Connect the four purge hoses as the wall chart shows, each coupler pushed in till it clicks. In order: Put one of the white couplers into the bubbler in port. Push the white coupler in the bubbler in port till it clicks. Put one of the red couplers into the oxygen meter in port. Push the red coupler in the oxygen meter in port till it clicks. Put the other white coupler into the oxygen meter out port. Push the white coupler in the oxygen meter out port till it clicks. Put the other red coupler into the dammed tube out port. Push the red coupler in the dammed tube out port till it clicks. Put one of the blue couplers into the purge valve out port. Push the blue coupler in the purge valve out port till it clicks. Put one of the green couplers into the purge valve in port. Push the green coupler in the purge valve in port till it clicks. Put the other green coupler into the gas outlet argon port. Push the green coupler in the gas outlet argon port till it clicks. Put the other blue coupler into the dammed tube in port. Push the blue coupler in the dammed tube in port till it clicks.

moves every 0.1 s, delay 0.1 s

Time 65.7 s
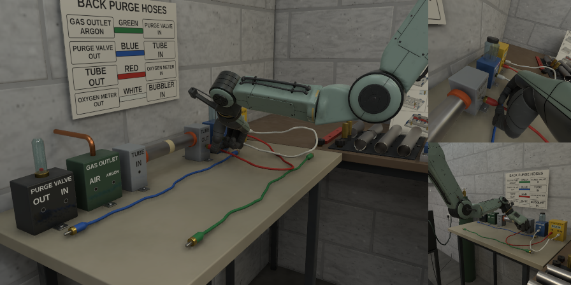C514 R499573526469593521555500583000t522544629i525566631m508553589r487548580e578521443

Rt500501499i500498499
Rt501508495i501492495m500500499r500501498
Rt502515492i503485491m500500496r500500496
Rt502514493i503487492
Rt501511495i502490495m500500496r500500496
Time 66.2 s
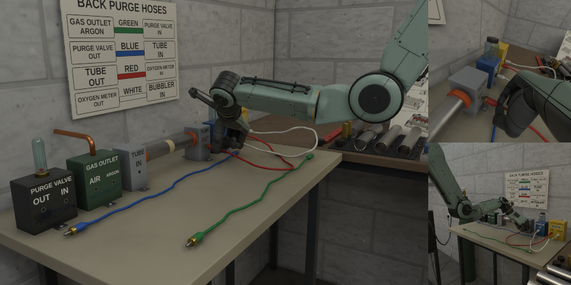C514 R499573526469593521555500583000t522545629i525564631m508553588r487549578e578521443

R499500500m500500496r500500497
R499500501i502490494m500500496r500500497
R498499501t502512493i503489493m500500496r500501497
R495499503t502514492i503487492m500500496r500501497
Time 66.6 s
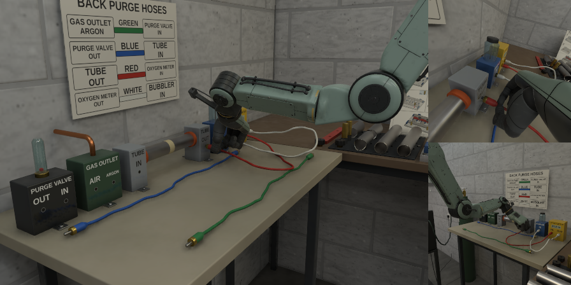C514 R499573526469593521556500583000t522545629i525563631m508553582r487548574e578521443

R493498504t502516491i503485491r500501497
R491497506500500501500t503518490i504483489m500500497r500501497
R490496507t503520488i504482488m500501497
R490496507t503521487i504481487r500501498
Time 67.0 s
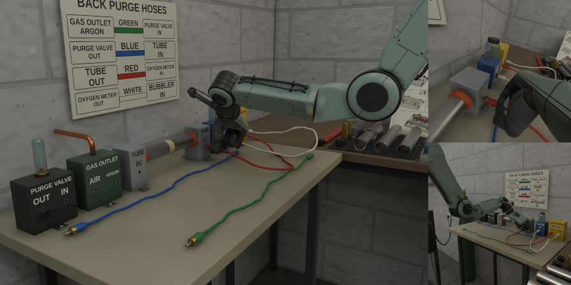C514 R498573527469593521556500583000t521546629i525563631m508553578r487550569e576520445

R493499505r500502498
R492499504
R491500504
R491501504
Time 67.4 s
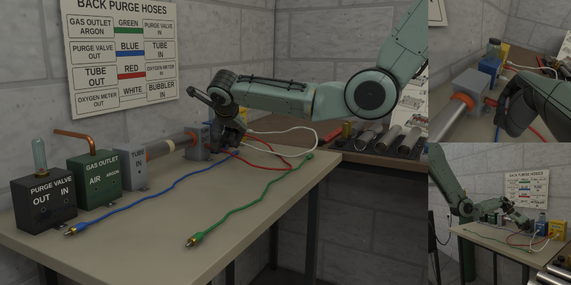C514 R498573527469593521556500583000t520546629i525563631m508554576r487552567e576520445

R490501504
hold
R491499505
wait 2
R493499504t505518489i504483488m500500501r500499501
R494499502t503506495i501496494m500499506r500498505
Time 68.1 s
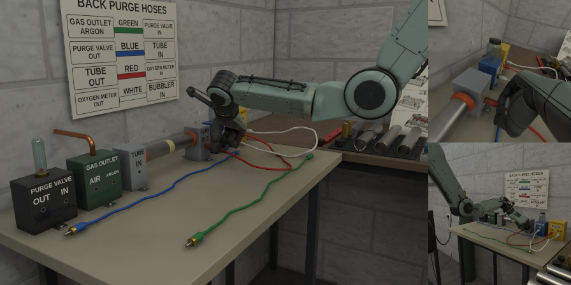C514 R498573527469593521556500583000t520546629i525563631m508554576r487552567e576520445

R496499501t502492500i499512498m500497507r500495509
R499498500t502486501i498517500m500499507r500498508
R501495499t503484502i498517501r500499507
R504493496t501490501i499509501m499501507r500501505
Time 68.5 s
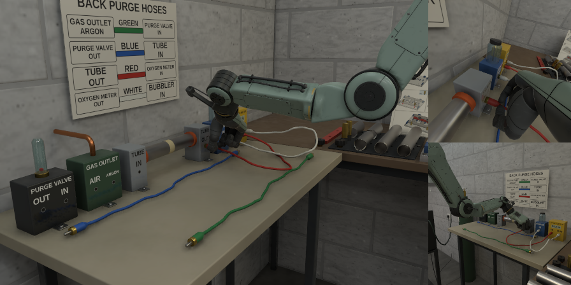C514 R497572527468592521555500583004t522540628i524573629m508552583r487548575e576520444

R502487488500498500500t500497500i500502500r500500503
R499485479500497500500t499501500i500499500
R495488467500495499500m500500501
R491492456500492499500
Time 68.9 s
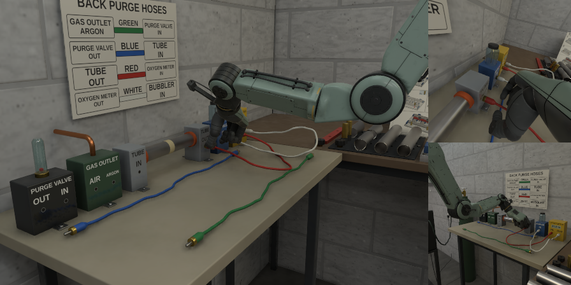C514 R498567522468593520554500584017t522531629i523582630m508553590r487548580e579522442

R489494450500491500500
R489496448500491500500
R489497448499491500500
R488497448499491500500
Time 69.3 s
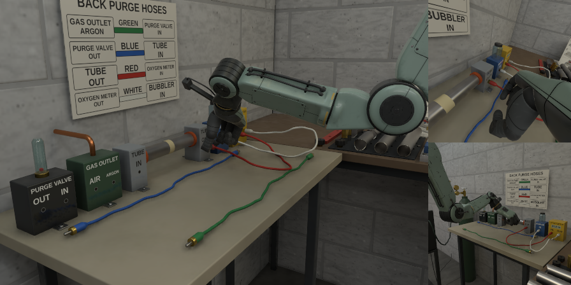C514 R493564501466593517543499590016t522532629i523581630m508552590r487548580e584526433

R488498448499491500500
R488499447499491500500
R488498447499491500500
R488498447499491500500
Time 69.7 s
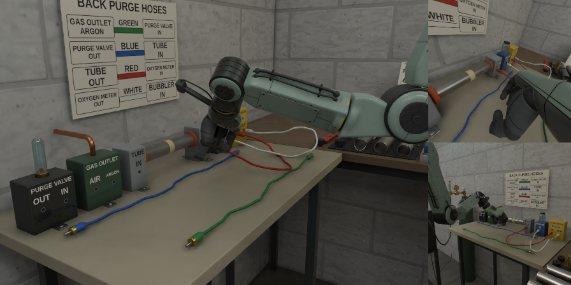C514 R488563475464593511529500596016t522532629i523581630m508552590r487548580e587528424

R489499447499491500500
R488500448500491500500
R488500448500490500500
R488500447499490500500
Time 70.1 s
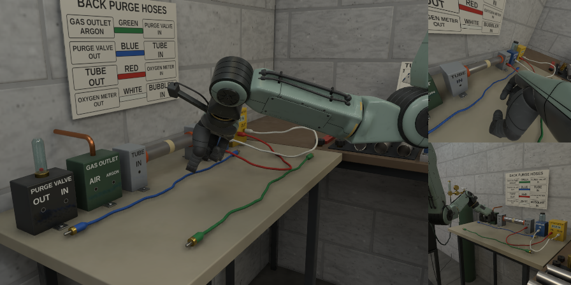C514 R483562454463593507518499598016t522532629i523581630m508552590r487548580e587528420

R489500447499491500500
R488500448499491500500
R488500448499491500500
R488500448499491500500
